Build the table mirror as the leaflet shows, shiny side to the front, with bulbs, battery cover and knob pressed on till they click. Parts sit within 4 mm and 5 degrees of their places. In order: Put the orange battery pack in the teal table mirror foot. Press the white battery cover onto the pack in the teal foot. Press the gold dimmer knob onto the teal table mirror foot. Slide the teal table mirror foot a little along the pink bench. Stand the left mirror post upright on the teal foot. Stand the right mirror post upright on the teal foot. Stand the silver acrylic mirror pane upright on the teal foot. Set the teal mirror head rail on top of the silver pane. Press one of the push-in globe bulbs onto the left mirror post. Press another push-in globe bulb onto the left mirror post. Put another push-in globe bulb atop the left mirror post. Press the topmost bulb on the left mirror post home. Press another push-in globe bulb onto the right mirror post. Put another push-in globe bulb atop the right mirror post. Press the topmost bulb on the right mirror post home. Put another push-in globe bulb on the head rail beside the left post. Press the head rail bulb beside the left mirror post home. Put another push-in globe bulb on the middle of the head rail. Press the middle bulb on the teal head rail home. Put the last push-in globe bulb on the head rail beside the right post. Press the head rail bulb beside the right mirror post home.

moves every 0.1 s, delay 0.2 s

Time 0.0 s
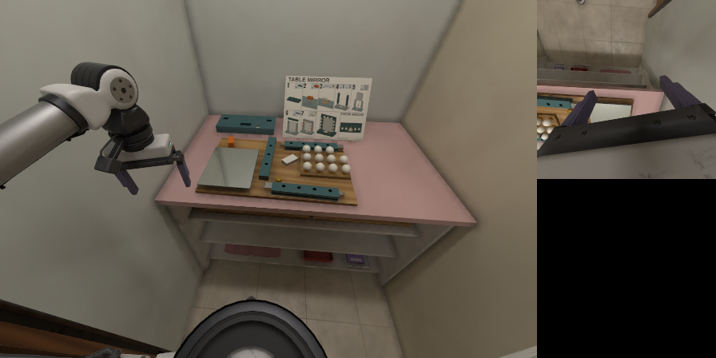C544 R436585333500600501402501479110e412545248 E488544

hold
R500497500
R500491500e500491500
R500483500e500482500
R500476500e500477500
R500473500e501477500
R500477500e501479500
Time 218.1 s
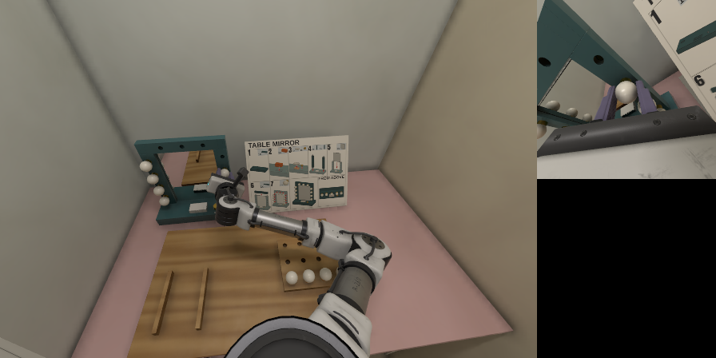C542 R458616391474523594586550512034e559613311 E515542

hold
R499500504
R499500508
R499500509
R499500510
R499501510
R499501509
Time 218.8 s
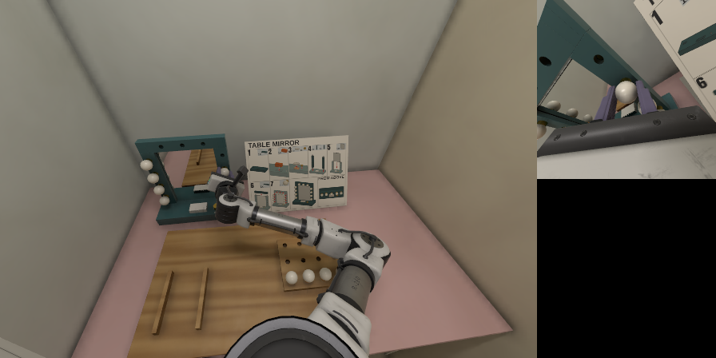C542 R457616393474523594586550511034e559613312 E515542

hold
hold
hold
R499502501
R500502496
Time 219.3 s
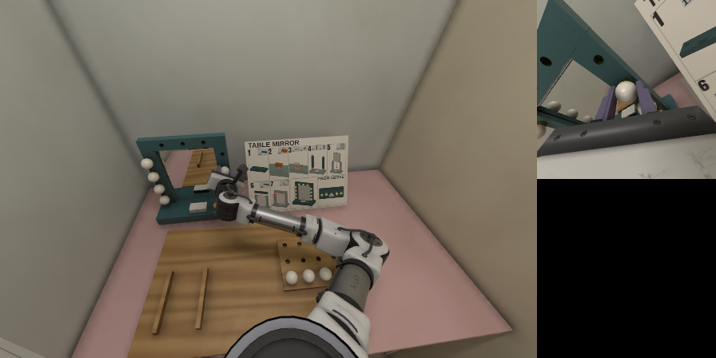C542 R457616394475523594586550511034e558613313 E515542

R500502493
R501501493
R501501493
R500500495
hold
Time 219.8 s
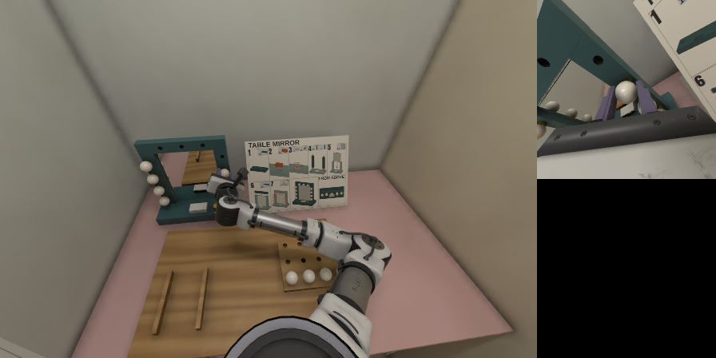C542 R458616391474522594586550512034e559614311 E515542

hold
hold
R500499499
R500499500499500500516
hold
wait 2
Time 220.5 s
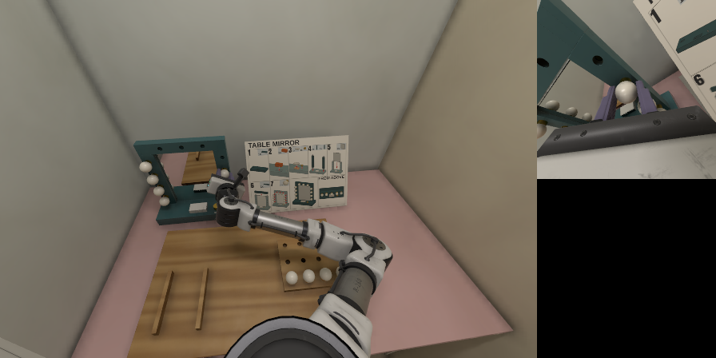C542 R458616390474523594586550512034e560614311 E515542

hold
hold
hold
hold
hold
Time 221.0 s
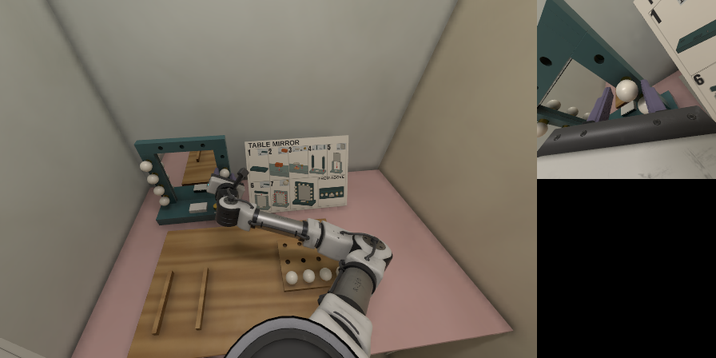C542 R458616390474523594586550512050e560613311 E515542

R501500487
R503501474500500500496
R505505468497499500500
R505511469493498500500
R506517478488498500500
R508522487483498501500
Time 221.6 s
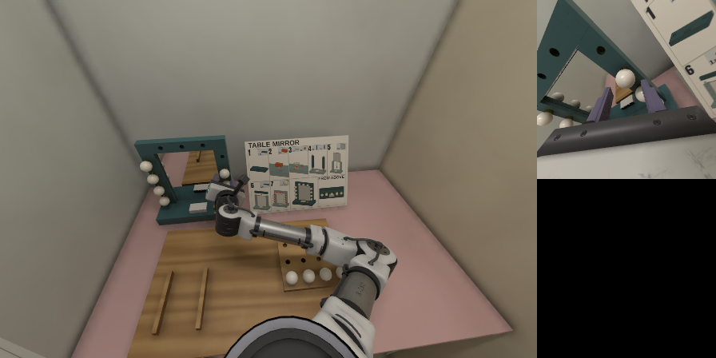C542 R459617381473525593586550512050e562615308 E515542

R510522492481498502500
R512521493482498502500
R514518493482499503500
R516516492481500503500
R518513491481501503500
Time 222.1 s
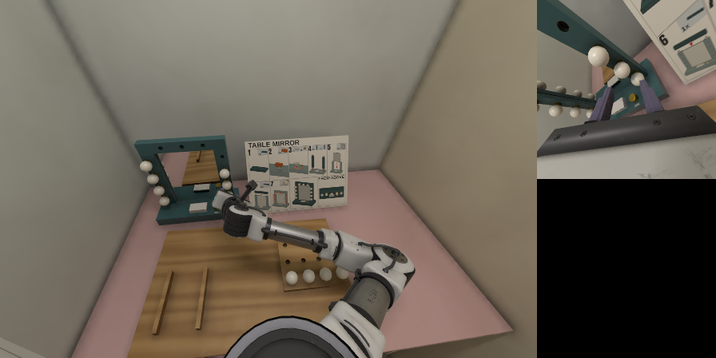C542 R463626374469547583585553501046e569612303 E515542

R520510490482501504500
R521507488482502504500
R522506487482503504500
R524503485482504504500
R526501484482504504500
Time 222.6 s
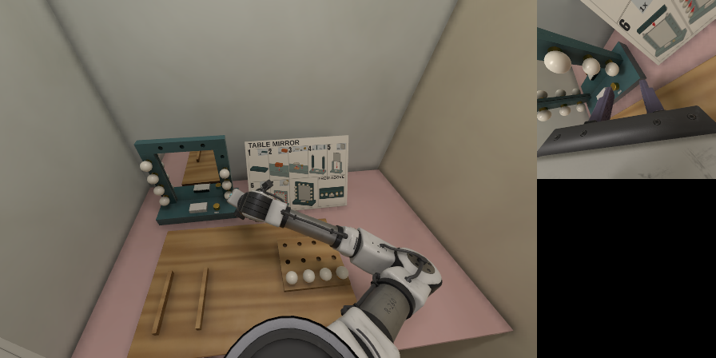C542 R473634369467570563581555482046e576607297 E515542

R527499482483505504500
R528498479483505504500
R530497476483506504500e513490478
R532496475483506503500
R533497472483506503500
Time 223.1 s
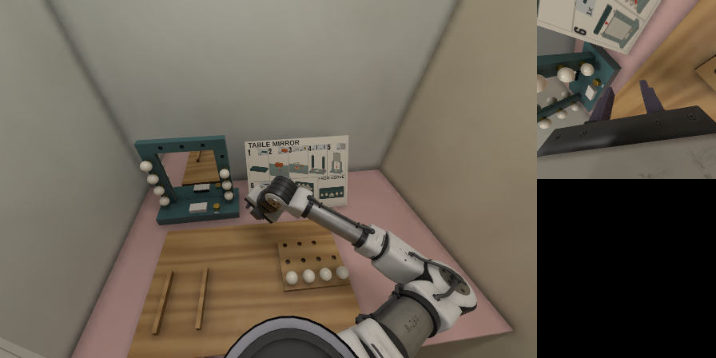C542 R486635360465584541575551458046e583603288 E515542

R534497469483507503500
R534498466482508502500
R534500464482508502500e510493468
R533502462483507502500e509494464
R531504461483508502500e507497463
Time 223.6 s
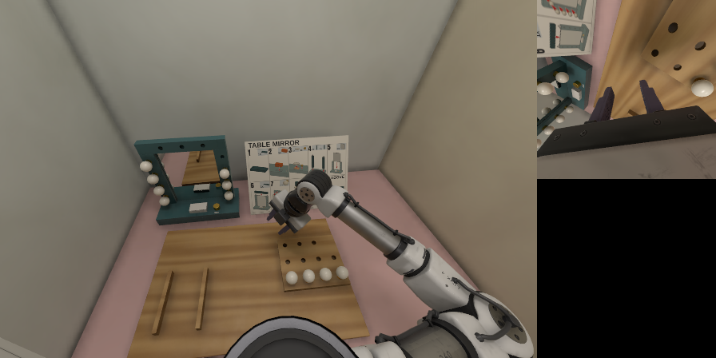C542 R506633343463592515564536432046e590600272 E515542

R528507461483508502500e505498464
R526509463484508502500
R522511467484508502500
R518513472485508503500
R513514479488507502500
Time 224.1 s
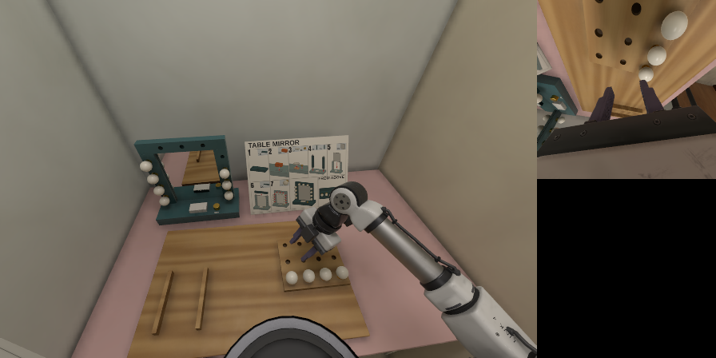C542 R522635323460591492551515416046e593598252 E515542

R509512487492505501500
R505508494495503501500
R502505498
hold
R500501500
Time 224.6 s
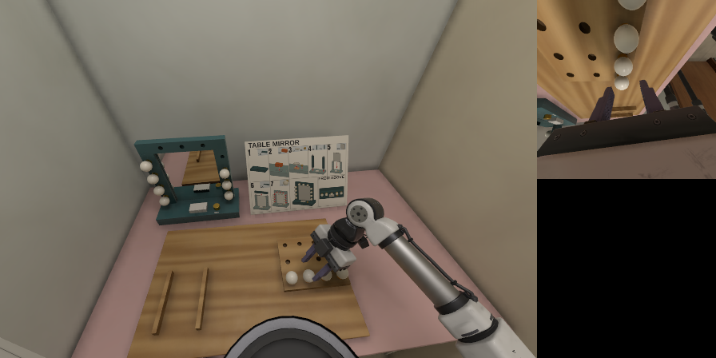C542 R529641313455587480542501409046e592601243 E515542

hold
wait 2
R500509500
R500518501499500500500
R500521501e498506501
R500520501
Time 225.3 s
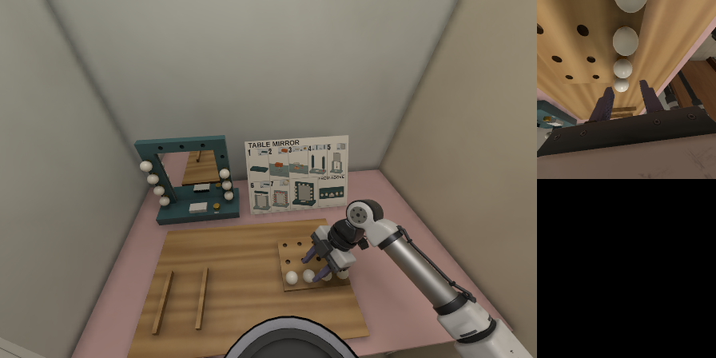C542 R529643313455587480541500409046e592602243 E515542

R500519500
R500517499
R500511500
R500505500
R500502500
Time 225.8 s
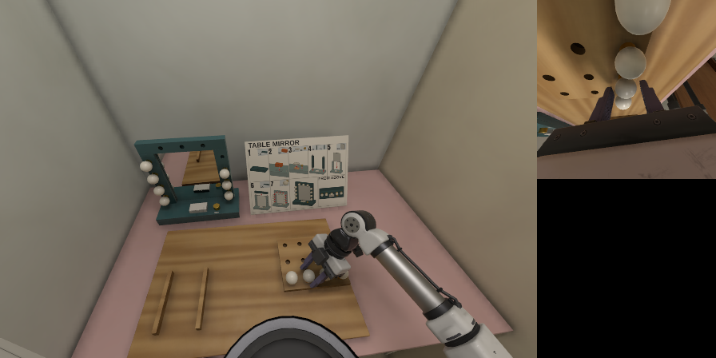C542 R529654313455587479541499409046e591606242 E515542

hold
hold
R500500500500500499460
R500500500500500499460
R500500500500500500460
